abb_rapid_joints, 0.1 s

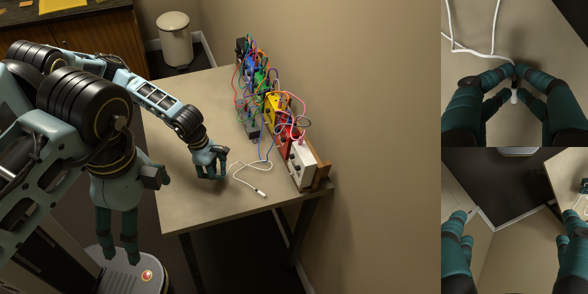R joints 123 21 -92 92 121 -98 -18, 410 -31 445, 0 0 -100, 0 100 0, 112, tips 19 -66 131, 19 66 131, -19 66 131, -19 -66 131. L joints -10 51 -12 114 -139 67 -77, 426 317 45, 34 -8 -94, -23 -97 0, 0, tips 19 7 131, 19 -7 131, -19 -11 131, -19 10 131. Torso joints 757. Base. Camera 601 -224 888, -17 60 -78, 97 23 -4
T_ROB_R: MoveAbsJ [122.8,21.2,-92.3,91.8,121.0,-98.4,-17.7], vmax, fine, tool0;
T_ROB_R: g_MoveTo 111.7;
T_ROB_R: Set_thumb [18.6,-65.9,131.2];
T_ROB_R: Set_index [18.6,65.7,131.2];
T_ROB_R: Set_middle [-18.6,65.7,131.2];
T_ROB_R: Set_ring [-18.6,-65.7,131.2];
T_ROB_L: MoveAbsJ [-9.8,51.2,-11.8,113.7,-138.6,67.1,-76.9], vmax, fine, tool0;
T_ROB_L: g_MoveTo 0.0;
T_ROB_L: Set_thumb [18.8,6.9,131.5];
T_ROB_L: Set_index [18.6,-7.4,131.5];
T_ROB_L: Set_middle [-18.6,-11.1,131.0];
T_ROB_L: Set_ring [-18.6,10.4,131.1];
Set_torso [756.6];
Set_base [0.0,0.0,0.0];

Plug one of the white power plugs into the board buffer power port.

T_ROB_R: MoveAbsJ [122.7,21.2,-92.3,91.9,120.9,-98.3,-17.7], vmax, fine, tool0;
T_ROB_L: MoveAbsJ [-24.0,55.7,-1.1,116.6,-132.7,50.0,-86.6], vmax, fine, tool0;
T_ROB_L: Set_thumb [18.8,2.3,129.7];
T_ROB_L: Set_index [18.6,-0.9,128.7];
T_ROB_L: Set_middle [-18.6,-4.1,128.5];
T_ROB_L: Set_ring [-18.6,3.3,128.5];
Set_base [0.0,0.1,0.0];
